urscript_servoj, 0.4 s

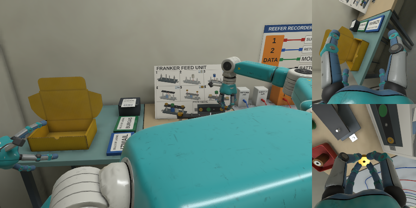R joints 79 61 -65 69 -89 94 -63, 566 -382 96, 1 0 -100, -4 -100 0, 20, tips 0 -16 122, 17 0 122, 0 17 122, -16 0 122. L joints 2 42 48 123 -82 88 -129, 373 426 182, 69 -62 -37, -71 -68 -19, 126, tips 0 73 123, 73 0 123, 0 -73 123, -73 0 123. Torso joints 399. Base. Camera -232 238 532, 88 -27 -40, -31 -95 -3
servoj([1.3853, 1.0654, -1.1389, 1.2110, -1.5512, 1.6392, -1.0958]) # right
rq_move(216) # right
set_thumb([0.000, -0.016, 0.122]) # right
set_index([0.017, 0.000, 0.122]) # right
set_middle([0.000, 0.017, 0.122]) # right
set_ring([-0.016, 0.000, 0.122]) # right
servoj([0.0296, 0.7309, 0.8316, 2.1479, -1.4289, 1.5320, -2.2457]) # left
rq_move(0) # left
set_thumb([0.000, 0.073, 0.123]) # left
set_index([0.073, 0.000, 0.123]) # left
set_middle([0.000, -0.073, 0.123]) # left
set_ring([-0.073, 0.000, 0.123]) # left
set_torso([0.399])
set_base([0.000, 0.000, 0.0000])

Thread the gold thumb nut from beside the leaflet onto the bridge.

servoj([1.4203, 1.0216, -1.1298, 1.2134, -1.5491, 1.6693, -1.8379]) # right
rq_move(245) # right
set_thumb([0.000, -0.004, 0.115]) # right
set_index([-0.002, 0.000, 0.112]) # right
set_middle([0.000, -0.002, 0.112]) # right
set_ring([0.002, 0.000, 0.112]) # right
set_base([0.000, 0.000, 0.0002])
